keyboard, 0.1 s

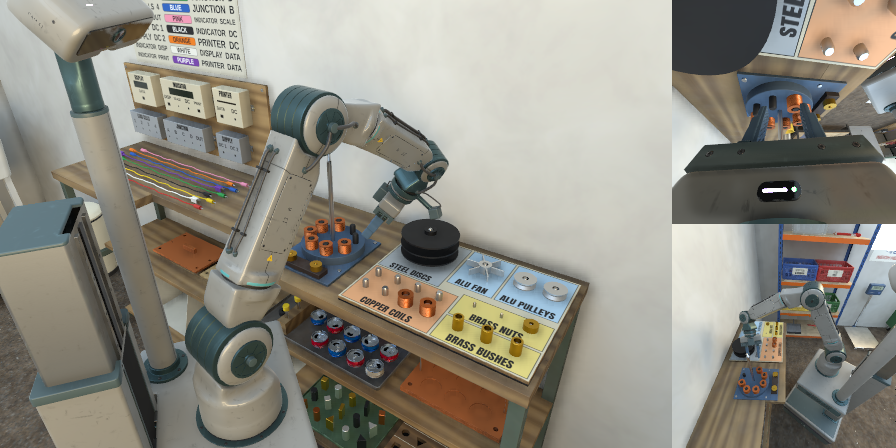R 64 572 988, -51 83 22, -40 -1 -92, 45. Base. Camera 668, -2 49 87, 100 4 0

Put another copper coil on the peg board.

> a11 r2 w19 q3 j1
